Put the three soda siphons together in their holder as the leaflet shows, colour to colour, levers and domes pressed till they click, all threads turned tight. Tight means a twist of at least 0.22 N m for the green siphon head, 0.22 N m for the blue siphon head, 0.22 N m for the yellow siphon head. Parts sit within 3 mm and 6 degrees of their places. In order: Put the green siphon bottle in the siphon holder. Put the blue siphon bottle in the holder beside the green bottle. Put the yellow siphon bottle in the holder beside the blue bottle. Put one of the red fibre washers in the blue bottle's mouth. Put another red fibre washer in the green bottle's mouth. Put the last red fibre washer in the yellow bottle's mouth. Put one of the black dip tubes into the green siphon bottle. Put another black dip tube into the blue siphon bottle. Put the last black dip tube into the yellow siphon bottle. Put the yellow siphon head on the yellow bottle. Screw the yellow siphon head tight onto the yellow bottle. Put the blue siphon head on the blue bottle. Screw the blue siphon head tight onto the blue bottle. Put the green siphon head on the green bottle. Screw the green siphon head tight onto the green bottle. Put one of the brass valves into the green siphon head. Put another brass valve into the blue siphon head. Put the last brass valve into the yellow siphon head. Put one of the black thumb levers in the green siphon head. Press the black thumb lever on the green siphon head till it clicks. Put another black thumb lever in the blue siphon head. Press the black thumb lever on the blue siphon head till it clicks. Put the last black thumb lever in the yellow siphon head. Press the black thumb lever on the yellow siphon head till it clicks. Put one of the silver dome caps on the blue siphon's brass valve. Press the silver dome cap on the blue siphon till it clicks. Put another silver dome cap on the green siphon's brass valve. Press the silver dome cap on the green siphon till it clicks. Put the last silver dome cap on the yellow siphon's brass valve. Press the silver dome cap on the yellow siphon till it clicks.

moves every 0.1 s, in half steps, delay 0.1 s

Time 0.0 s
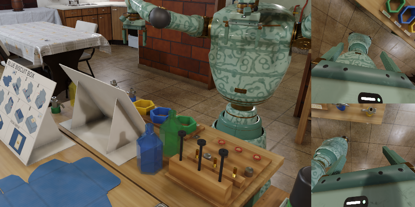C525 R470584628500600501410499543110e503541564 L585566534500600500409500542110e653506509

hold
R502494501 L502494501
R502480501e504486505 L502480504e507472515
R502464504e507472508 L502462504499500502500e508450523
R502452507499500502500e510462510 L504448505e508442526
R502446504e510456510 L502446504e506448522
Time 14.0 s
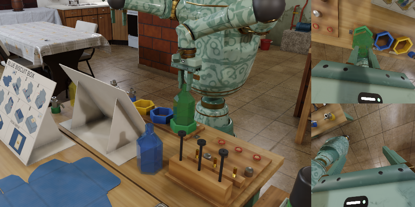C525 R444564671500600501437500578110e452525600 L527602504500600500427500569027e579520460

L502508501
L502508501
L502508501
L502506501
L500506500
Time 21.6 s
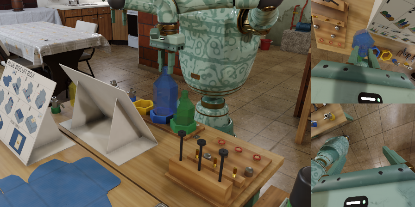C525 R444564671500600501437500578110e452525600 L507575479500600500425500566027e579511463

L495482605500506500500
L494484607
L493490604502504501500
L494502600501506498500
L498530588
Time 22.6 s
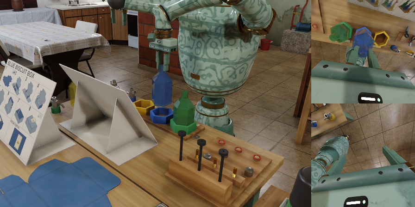C525 R444564671500600501437500578110e452525600 L506590523500600500430499571027e556508476

L501532506
L502516501
hold
L502498501
hold
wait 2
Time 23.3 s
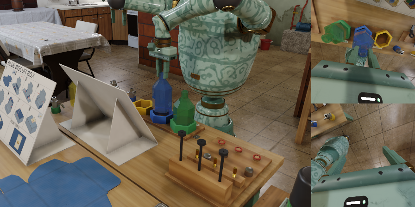C525 R444564671500600501437500578110e452525600 L506597525500600501430500571027e553513477

L503498500
L503504500500498500500
L503508500500496500500
L503508500500496500500
L503508500
L500508500
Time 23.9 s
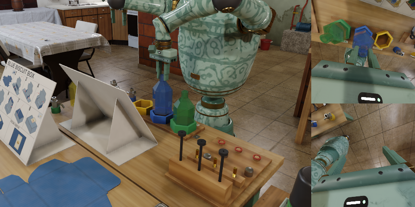C525 R444564671500600501437500578110e452525600 L506599524500600501428500570027e552514476

L500508500
L502506501
L502506501
L502508501
L500508500
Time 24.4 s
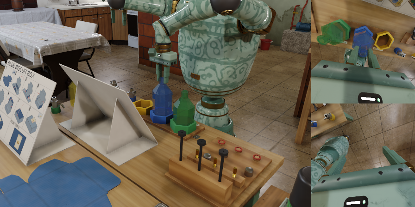C525 R444564671500600501437500578110e452525600 L506602524500600501428500570027e552516476

L500508500
L502508501
L502506501
L502506501
L502508501500498500500
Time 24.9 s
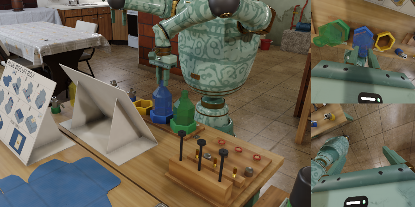C525 R444564671500600501437500578110e452525600 L506605524500600501428500570027e551518476

L503508500
L501508498
L500506500
L502504501
L502500501
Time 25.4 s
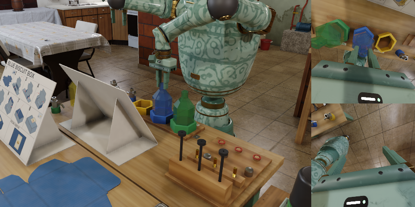C525 R444564671500600501437500578110e452525600 L506608524500600501428500569027e550520476

L502498501
hold
hold
L500502500500500500516
hold
hold
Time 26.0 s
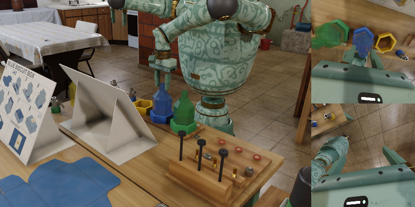C525 R444564671500600501437500578110e452525600 L506609524500600500428500569043e550520476

hold
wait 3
R500496503502502501500
R499492504503504500500
R498488506504508501500
R499484509507512500500 L502498501
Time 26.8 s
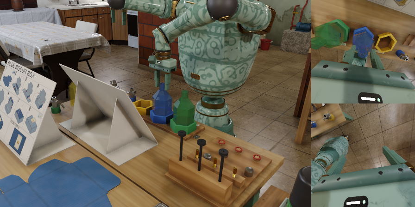C525 R444563672500600502439499579110e452525600 L506609524500600500428500569043e550520476

R497480510510516500500
R496476512512518501500
R493470512515520503500
R492464514516524505500
R492460514518528506500e498510499
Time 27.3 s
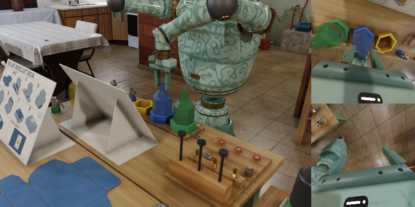C525 R442557675500599513453488587110e451528600 L506609524500600500428500569043e550520476

R491456513520530507500e498512499
R489450509523532509500e498518499
R488446506525536510500e498522499
R488442503528536513500e500524497
R484438498530538517500e500526497
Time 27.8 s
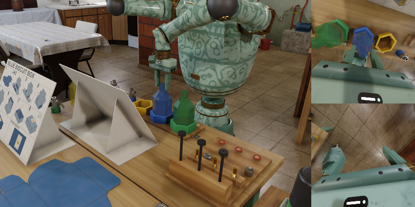C525 R439543677499594534483466593110e451532600 L506609524500600500428500569043e550520476

R481436491530540520500e500528497
R480434483533540522500e500530497
R479432475534540528500e500532500
R478432466536538532500e501534498
R475434457537536534500e502532497
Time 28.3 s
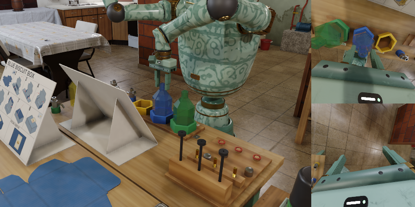C525 R434525672498579562526441576110e451540599 L506609524500600500428500569043e550520476

R471438444538536540500e503538500
R468442432541534545500e504542501
R466446421545528547500e506546502
R464452407549518545500e508548503
R465460398550504534500e506544505
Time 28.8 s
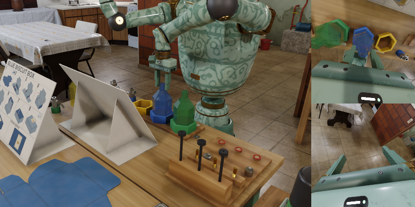C525 R425510654495547588569438537110e452550599 L506609524500600500428500569043e550520476

R463466391553492512500e506544512
R463472391560482475500e504538518
R463478398565480438500e501532523
R466484414563486417500e498524523
R471490432558496406500e498516523
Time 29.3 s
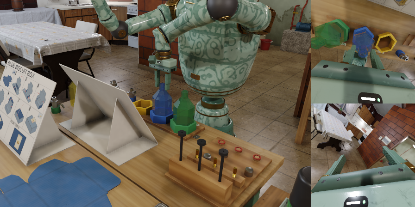C525 R415502625484497599553415506110e453561602 L506609524500600500428500569043e550520476

R472492443555506404500e497510525
R475496450555514404500e495508524
R474500451557522405500e497508525
R474504451558528406500e497506525
R474508454560534408500e496506529
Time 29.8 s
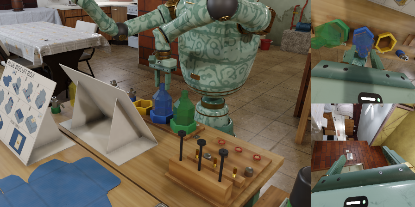C525 R407502609477463590467416457110e452564608 L506609524500600500428500569043e550520476

R473510458563542410500e495506534
R470508463572552411500e494506545
R464498471588566413500e490502572
R462480484603572429500e489494606
R465462497605558455500
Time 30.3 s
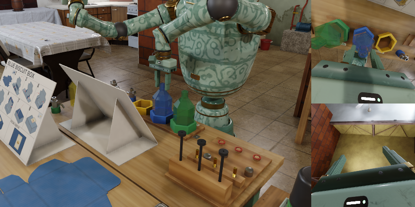C525 R399504598473427563406505466110e451565619 L506609524500600501428500569043e550520476

R472454502595536475500 L502498501
R480460497589516483500e515464635
R484476488583506484500e527458629
R486496482584500480500e535448625
R486520482582498476500e546442617
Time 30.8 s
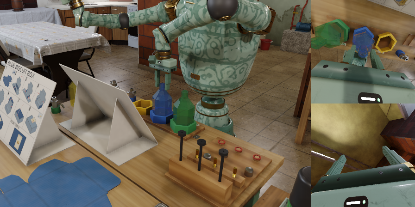C525 R391496596464407496407535512110e453558653 L506609524500600500428500569043e550520476

R489546485581498470500e554438609
R497570490582498466500
R506590499580496462500
R510604507573496457500
R513612512566496454500
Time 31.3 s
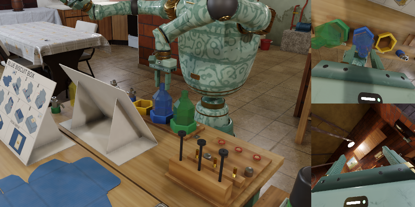C525 R389515595441449438420543541110e467541681 L506609524500600500428500569043e550520476

R516612512559494454500e549462538
R512602504546490454500e529484521
R507588490535488456500e504502505
R502576474529486457500e483516490
R500560456522484459500e465528477
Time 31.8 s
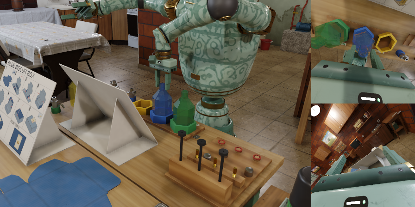C525 R392542596437507423436552557110e477533690 L506609524500600500428500569043e550520476

R501544441519480464500
R505530429519478467500
R509516423518478471500e442518440 Le498500499
R515504422520478475500e442506433
R521492424523478479500e448494432
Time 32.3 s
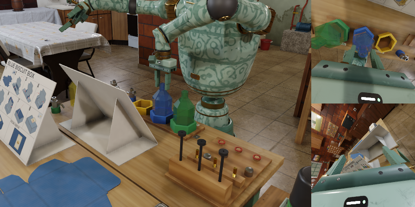C525 R393551578459538417444561555110e465540678 L506609524500600500428500569043e550520476

R526490430526478482500e451490427
R528480438528480486500e457478427
R531476448528482488500e465472430
R531474458529484494500e473468436
R528478468531486495500e479462440
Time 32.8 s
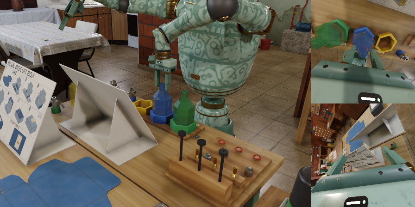C525 R400547561482562423442556559110e453536659 L506609524500600500428500569043e550520476

R526482482532488496500
R521486495534490498500
R517494507534492498500
R513504519536494499500
R507510528536496499500
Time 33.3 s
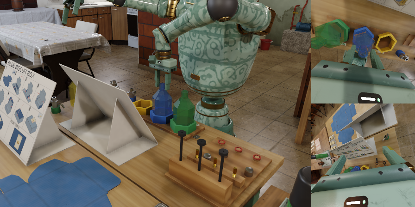C525 R405544558490581442437541567110e449526645 L506609524500600500428500569043e550520476

R503516537534496498500
R501520543532498496500
R499524549532500496500
R497524552530500497500
R495526551528500496500
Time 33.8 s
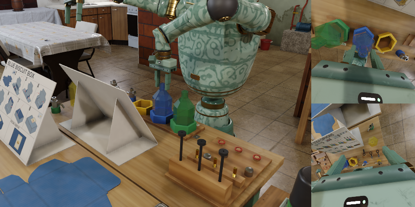C525 R406548568494595469436520575110e449521640 L506609524500600500428500569043e550520476

R495524551526500494500
R496520546524500495500
R498518540518500496500
R498516536517500497500
R499512532515500496500
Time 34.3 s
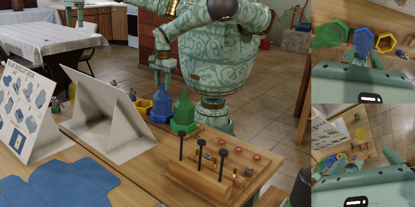C525 R404555581498600491437506577110e449520640 L506609524500600500428500569043e550520476

R498508523511500498500
R498504516507500498500
R500502510504500498500
R501500506
hold
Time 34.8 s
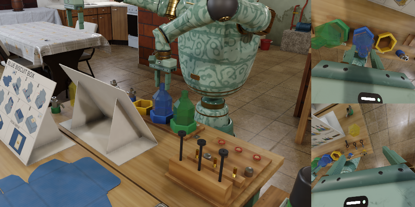C525 R404557587500600500437500577110e449520640 L506609524500600500428500569043e550520476

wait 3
R503498500
hold
hold
R501518491500506500460 L502478501
R501542478500512500460 L503458500
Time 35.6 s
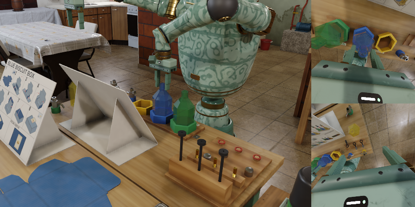C525 R404557587500600500437500578110e449520640 L506609524500600500428500569043e550520476

R500570463500516500460 L506442492
R498588452500520500476 L513438482500502500500
R499596447499524502500 L531448461
R499598447499524502500 L549464439498504499500
R499596450499524502500e494534461 L559474426
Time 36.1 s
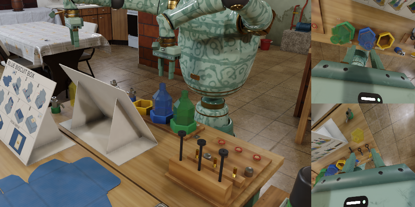C525 R403579576500600500452500588047e447528634 L511594518500600500428500570043e558512473

R500592456500522500500 L562478422500504500500
R501578468500514500500 L563478420500504500500
R500562483497508500500 L563478420498504499500
R500540493 L563478420498504499500
R500522500 L563478420
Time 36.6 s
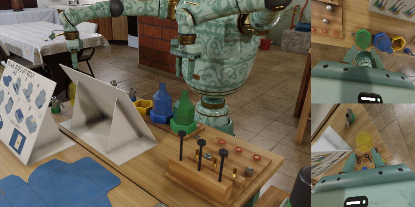C525 R403599567500600501465500594047e446537624 L526588499499600500431499572043e584511462

L563478420500504497500
L563478420
R500500500 L563478420498504499500
L565480418498504499500
L563480417498504499500
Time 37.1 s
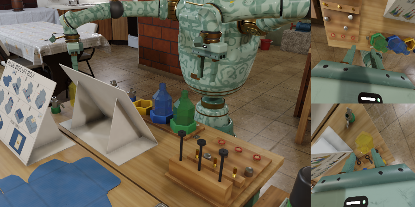C525 R403602567500600500465500594047e446539624 L544582475499600500434499575043e613517459

L562478419498504499500
L561478423
L557480428500502497500
L546486440500502497500
L535490456498502499500
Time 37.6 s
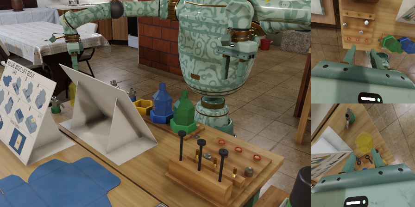C525 R403602567500600500465500594047e446539624 L560576455499600501436499577043e631526462

L521492471498502499500
L512494484
L505498494
hold
hold
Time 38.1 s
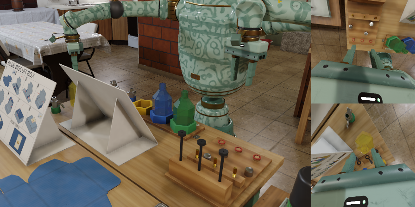C525 R403602567500600500465500594047e446539624 L564575450500600500437500578043e635529464

R502498501 L502498501
R502500501
R501514506
R500530510
R499536509500502500500 L500500500
R501534506
R502526501
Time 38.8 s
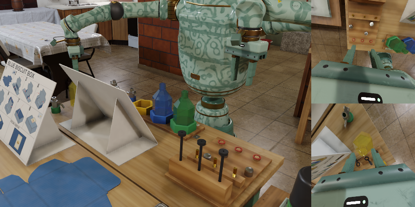C525 R403607568500600500465500594047e446541625 L564575450500600500437500578043e635529464

R502516501
R500508500
R500504500
hold
hold
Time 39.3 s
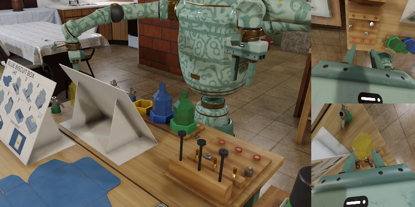C525 R403612568500600500466500594047e446543625 L564575450500600500437500578043e635529464

R502498501500500500460
R502498501500500500460
R500498500500500500460
R500500500500500500490
R500500500500500500490
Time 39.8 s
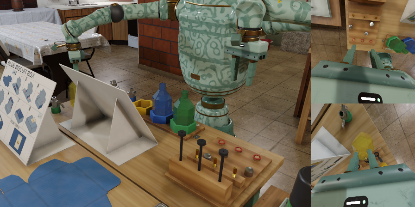C525 R403612568500600500466500594026e446543625 L564575450500600500437500578043e635529464

R502500501500500500490
hold
hold
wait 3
R499476502
R502452501
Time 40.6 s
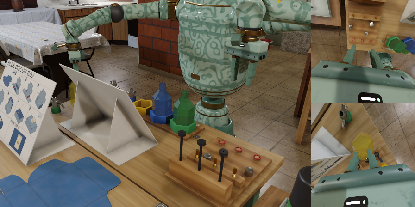C525 R403612568500600500466499594027e446543625 L564575450500600500437500578043e635529464

R507430498497498500500
R521424495499496502500
R545440489500492500500
R573462481500488500500
R594480477498484499500e502480524
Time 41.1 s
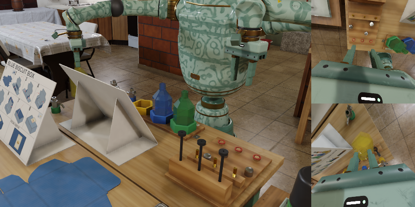C525 R408597567500600500463500593026e446536628 L564575450500600500437500578043e635528464

R606486473498482499500e501482513
R609488473500482500500e500486503
R610488471500482500500e501486496
R607488472500482497500e501484488
R609488473500482497500
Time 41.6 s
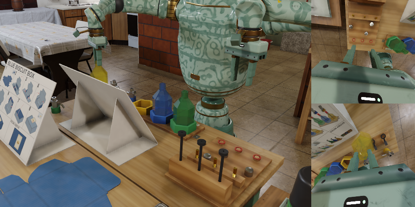C525 R434594560499600500449500586026e446532631 L564575450500600500437500578043e635529464

R612490473500480500500
R610488471500480500500
R610488471500482500500
R606488473498482499500
R602492475498482499500
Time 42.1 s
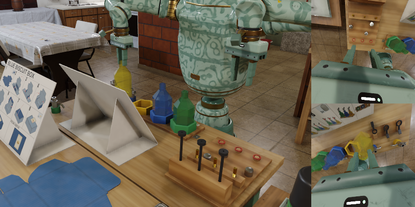C525 R463592553499600500435500576026e447528622 L564575450500600500437500578043e635529463

R591496477501486498500
R566510484501490498500
R540524489500494500500
R518524496500496500500
R507514500
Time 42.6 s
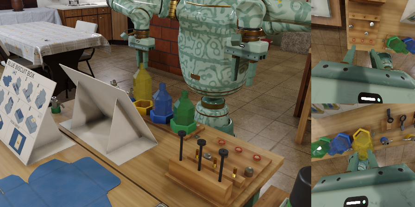C525 R483594547500600500426500568026e449527609 L564575450500600500437500578043e635529463

R502504501
R502500501
hold
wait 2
R500498500
R500502497500502500500
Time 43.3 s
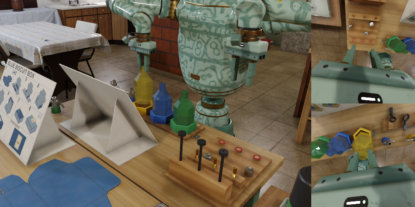C525 R484597547500600500426500567026e449528608 L564575450500600500437500578043e635529464

R500506497500504500500
R500506497500506500500
R498506499
R498508499500504500500
R500508497501504498500
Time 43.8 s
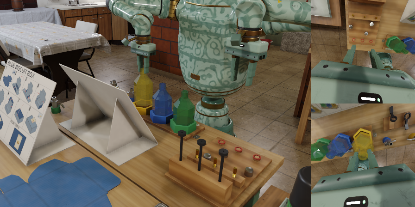C525 R484599546500600500428500569026e449530608 L564575450500600500437500578043e635529464

R501506498501504498500
R501506498500504500500
R500508500
R500508500
R500506500
